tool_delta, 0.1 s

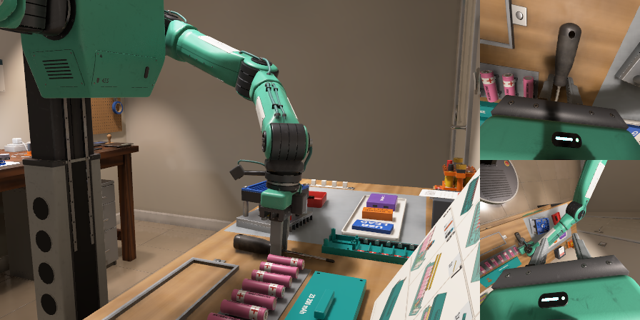R -127 -255 810, 30 71 64, 31 -71 64, 50. L 74 292 767, -5 100 2, 41 0 91, 26. Base. Camera 309, 0 15 99, 100 1 0

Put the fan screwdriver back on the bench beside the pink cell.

R498499500500500500500 L499500504500500500474 B500500500
